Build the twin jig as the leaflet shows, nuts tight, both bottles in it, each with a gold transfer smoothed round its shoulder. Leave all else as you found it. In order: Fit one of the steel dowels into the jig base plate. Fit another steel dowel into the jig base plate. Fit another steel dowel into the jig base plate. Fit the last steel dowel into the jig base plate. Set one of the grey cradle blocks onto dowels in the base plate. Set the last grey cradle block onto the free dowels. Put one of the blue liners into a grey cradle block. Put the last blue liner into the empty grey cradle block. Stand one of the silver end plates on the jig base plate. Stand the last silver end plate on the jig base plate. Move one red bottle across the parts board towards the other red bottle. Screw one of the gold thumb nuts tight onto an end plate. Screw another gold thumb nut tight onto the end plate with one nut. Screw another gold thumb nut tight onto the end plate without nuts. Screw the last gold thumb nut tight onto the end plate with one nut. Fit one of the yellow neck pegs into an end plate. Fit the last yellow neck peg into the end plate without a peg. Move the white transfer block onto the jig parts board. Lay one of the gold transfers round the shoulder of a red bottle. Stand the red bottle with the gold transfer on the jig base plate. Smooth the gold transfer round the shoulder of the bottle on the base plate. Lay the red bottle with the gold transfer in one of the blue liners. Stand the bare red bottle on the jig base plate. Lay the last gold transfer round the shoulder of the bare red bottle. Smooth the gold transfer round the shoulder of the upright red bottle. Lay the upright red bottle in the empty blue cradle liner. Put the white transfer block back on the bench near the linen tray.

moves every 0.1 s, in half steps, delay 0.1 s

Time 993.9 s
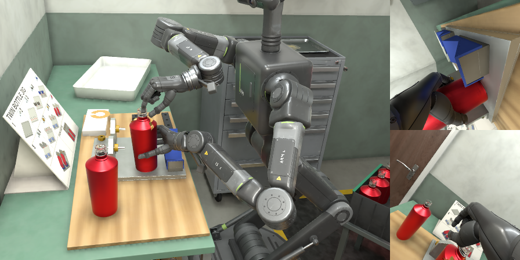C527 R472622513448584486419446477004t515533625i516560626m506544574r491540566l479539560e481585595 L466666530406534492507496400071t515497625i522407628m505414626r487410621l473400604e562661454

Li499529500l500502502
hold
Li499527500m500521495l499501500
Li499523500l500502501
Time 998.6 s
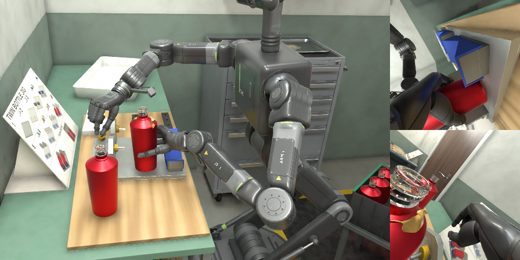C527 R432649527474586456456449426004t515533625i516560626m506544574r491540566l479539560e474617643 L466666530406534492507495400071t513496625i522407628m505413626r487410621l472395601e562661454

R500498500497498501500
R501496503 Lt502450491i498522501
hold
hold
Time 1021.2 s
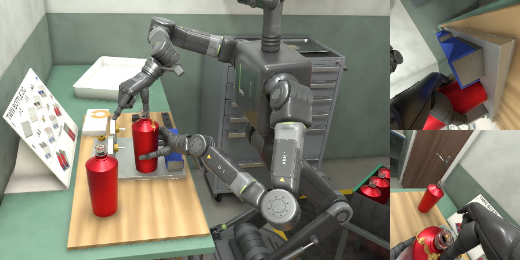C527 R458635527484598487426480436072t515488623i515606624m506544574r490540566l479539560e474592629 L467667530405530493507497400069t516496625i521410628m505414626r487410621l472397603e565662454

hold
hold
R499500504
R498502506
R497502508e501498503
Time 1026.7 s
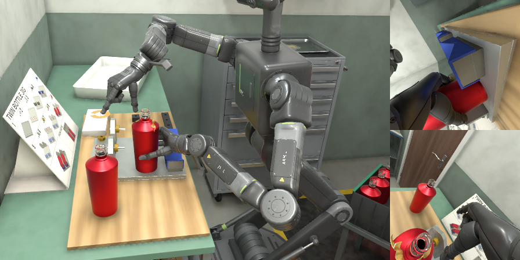C527 R449631531484598487426480436072t515488623i515606624m506544574r490540566l479539560e474591633 L467667530405530493507497400069t516496625i521409628m505414626r487410621l473399604e565662454

R502500482 Lm500522495l500508504
R504502476
R505502474
R508504477
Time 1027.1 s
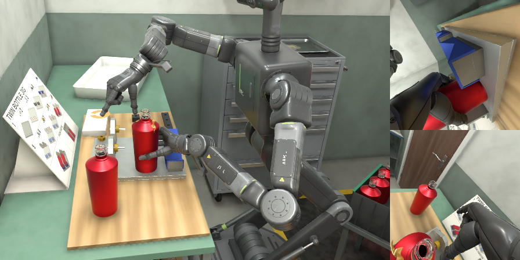C527 R449632526484598487426480436072t515488623i515606624m506544574r490540566l479539560e474591628 L467666530405530493507497400069t517497625i521410628m504414626r487410621l472402606e565662454

R511504483
R507502492 Li500523501l501503501
R504500499
hold
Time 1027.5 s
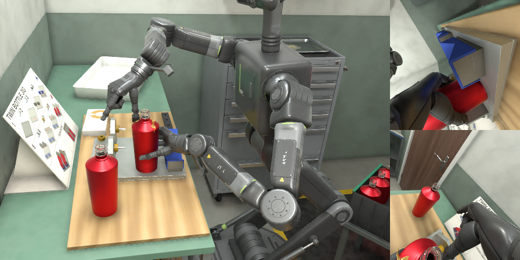C527 R450633523484598487426480436072t515488623i515606624m506544574r490540566l479539560e474592625 L467666530405530493507497400070t517496625i521408628m504414626r487410621l472403606e565662454

Lt498450491i499527500l501502501
hold
hold
R504500501 Li500524501m501521495
R504508499 Ll500495497
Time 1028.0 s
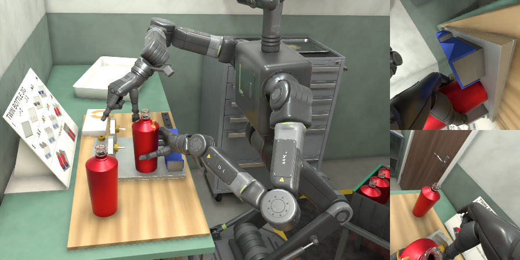C527 R450633523484598487426480436072t515488623i515606624m506544574r490540566l479539560e474592625 L467666530405530493507497400070t517497625i521409628m504414626r487410621l472402605e565662454

R506516500
R506512502 Lt498450491i499528500l500494497
R503506503
R499506504
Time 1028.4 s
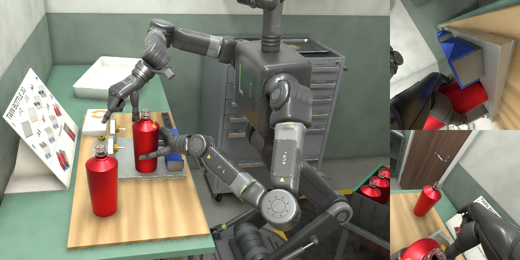C527 R451635523484598487426480436072t513488623i515606624m506544574r490540566l479539560e473593625 L467667530405530493507497400070t515496625i522409628m505414626r487410621l472394601e565662454

R494508506t503499500 Li498523500m500520495l500502501
R491510507t504500500
R492508505
R496496505t504501500
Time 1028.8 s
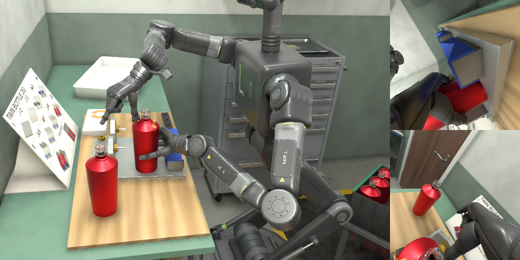C527 R449636523485598487426480436073t513487622i515606624m506544574r490540566l479539560e473594625 L467667530405530493507497400069t515496625i521410628m504413626r487410621l472396602e565662454

R502484501t504501501
R509478488t504501501e504482484
R514484479t499500500
R512500485
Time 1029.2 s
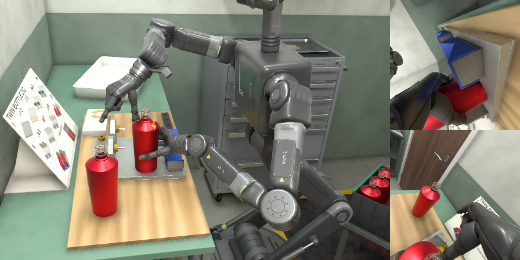C527 R450634521484598487426480436072t517487623i515606624m506544574r490540566l479539560e474591623 L467667530405530493507497400069t515496625i521409628m504413626r487410621l472396602e565663454

R508512496
Lt501451491i499523501m501522495l499501501
R502508505t499500500
R495510502t501499500
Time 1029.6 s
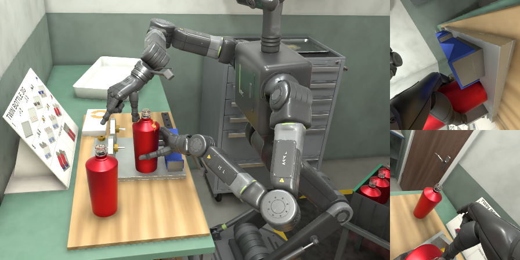C527 R450635520484598487426480436070t513489623i515606624m506544574r490540566l479539560e474592622 L467667530405530493507497400070t516496625i522408628m505413626r487410621l472395602e565663454

R487516502t502498500 Li499526500m500521495
R483516500t503498500
R485514501t504498500
R491502501t504499500 Li499523501
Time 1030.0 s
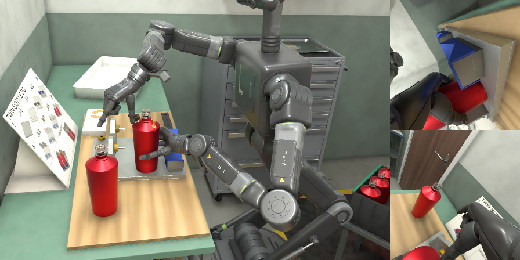C527 R447637520485598487426480436073t513487623i515606624m506544574r490540566l479539560e473594622 L467667530405530493507497400069t516496625i522410628m505413626r487410621l472395602e565663454

R499486504t504500500
R510476514t504500500
R518472528t500501500 Li498526500l500503501
R521478531
